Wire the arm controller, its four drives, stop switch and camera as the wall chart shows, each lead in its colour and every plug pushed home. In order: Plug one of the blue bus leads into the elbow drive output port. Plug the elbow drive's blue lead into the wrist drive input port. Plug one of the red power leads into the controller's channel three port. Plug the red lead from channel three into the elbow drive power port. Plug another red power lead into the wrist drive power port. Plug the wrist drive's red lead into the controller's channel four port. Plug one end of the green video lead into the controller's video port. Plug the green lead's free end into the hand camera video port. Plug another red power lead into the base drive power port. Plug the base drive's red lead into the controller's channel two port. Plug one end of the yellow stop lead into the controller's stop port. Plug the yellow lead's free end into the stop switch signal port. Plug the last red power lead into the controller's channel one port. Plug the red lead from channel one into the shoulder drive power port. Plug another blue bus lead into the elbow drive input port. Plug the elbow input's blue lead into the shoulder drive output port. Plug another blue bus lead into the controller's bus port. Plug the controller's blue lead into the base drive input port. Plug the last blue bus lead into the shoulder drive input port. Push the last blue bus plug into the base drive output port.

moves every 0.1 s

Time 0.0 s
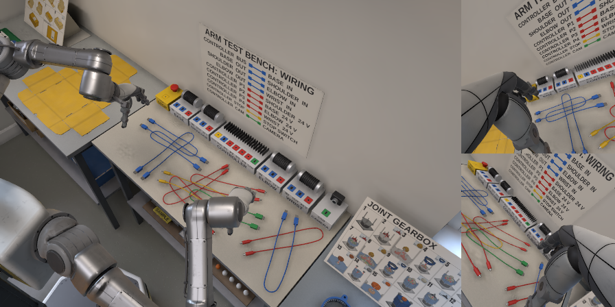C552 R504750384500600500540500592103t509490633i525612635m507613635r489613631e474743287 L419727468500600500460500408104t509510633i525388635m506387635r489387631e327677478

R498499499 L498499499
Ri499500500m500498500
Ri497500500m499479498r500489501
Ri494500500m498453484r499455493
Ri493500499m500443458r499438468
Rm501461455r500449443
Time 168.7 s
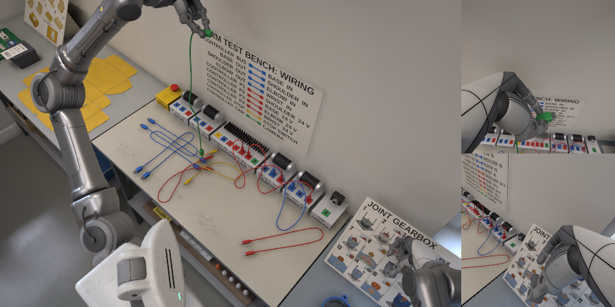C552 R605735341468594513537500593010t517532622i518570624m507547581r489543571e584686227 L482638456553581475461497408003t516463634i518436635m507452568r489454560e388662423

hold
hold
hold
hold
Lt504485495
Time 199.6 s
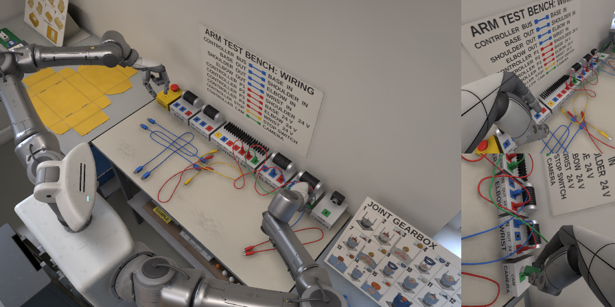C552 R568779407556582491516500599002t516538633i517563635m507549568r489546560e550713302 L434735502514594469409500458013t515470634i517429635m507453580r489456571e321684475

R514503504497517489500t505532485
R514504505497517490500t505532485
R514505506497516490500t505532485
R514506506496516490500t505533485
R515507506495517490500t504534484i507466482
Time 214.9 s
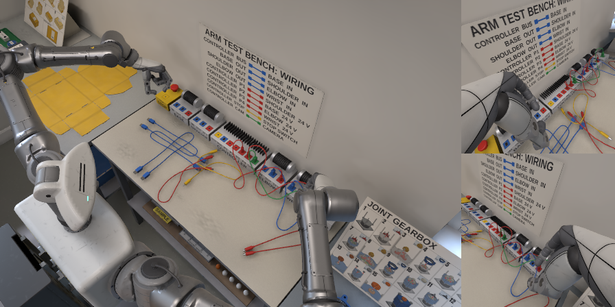C552 R554735389468594513537500593012t515531634i517571635m507547580r489543571e536694274 L434735502514594469409500458010t517468622i518430624m507453581r489456572e321684475

B497498500
B488491500
B477481500
B467473500
R500498492 B460468500
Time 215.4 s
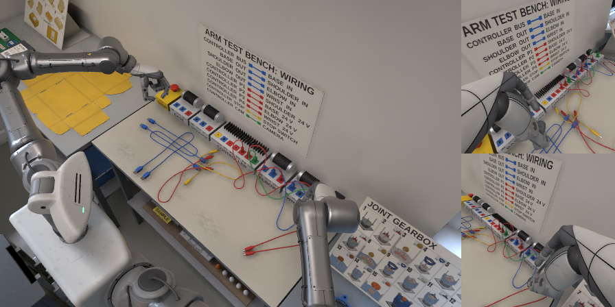C552 R553735378468594512537500593012t515531634i517571635m507547580r489543571e535694262 L433735491515594468409500458010t517468622i518430624m507453581r489456572e320684463

B457466500
B459467501
B465472501
B474479500
B485489499
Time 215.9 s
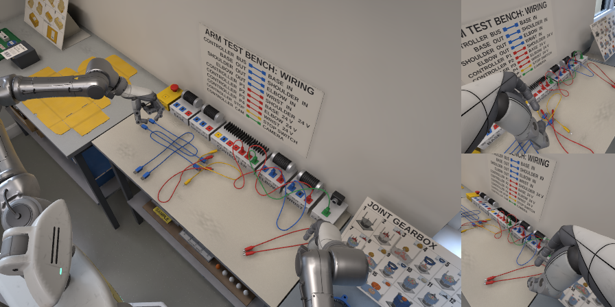C552 R551735351468594513537500593012t515531634i517571635m507547580r489543571e534695237 L431734464514594469409500458010t517468622i518430624m507453581r489456572e319684438

hold
hold
hold
hold
hold
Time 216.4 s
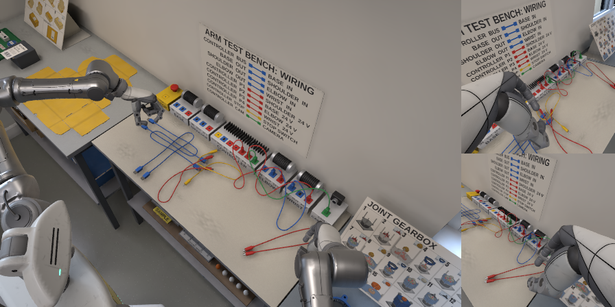C552 R551735351468594513537500593012t515531634i517571635m507547580r489543571e533694235 L431735464514594469409500458010t517468622i518430624m507453581r489456572e318684436

hold
hold
hold
hold
hold
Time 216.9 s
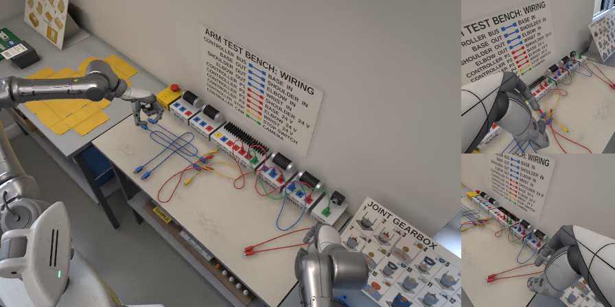C552 R551735351468594513537500593012t515531634i517571635m507547580r489543571e533694235 L431735463514594469409500458010t517468622i518430624m507453581r489456572e318684436

L504507501501495500500
L510515504501490500500
L515521506501487501500
L516524506501484501500
L516524505502483501500
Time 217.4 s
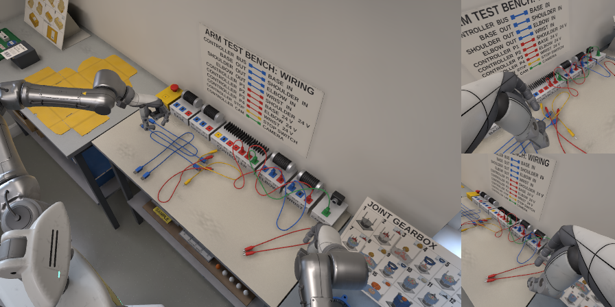C552 R551735351468594513537500593012t515531634i517571635m507547580r489543571e533694235 L437743466518595473419499442010t517468622i518430624m507453581r489456572e322684439

L515522504502482501500
L514521504502482500500
L513521504502482500500
L513520504502482501500
L513519504502482501500e525506513
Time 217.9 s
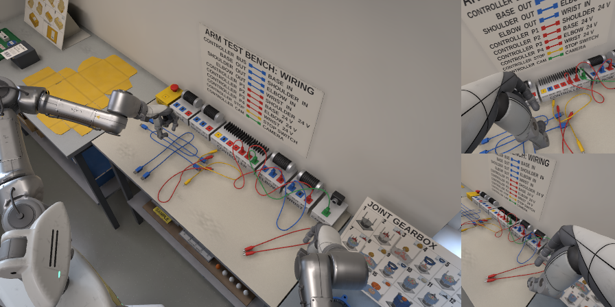C552 R550735350468594513537500593012t515531634i517571635m507547580r489543571e533694235 L444754469523596482440499420010t517468622i518430624m507453581r489456572e331688445

L512519504502482501500e527505512
L512519503501482501500
L511518503501482501500
L511518503501482501500
L511519503501482502500
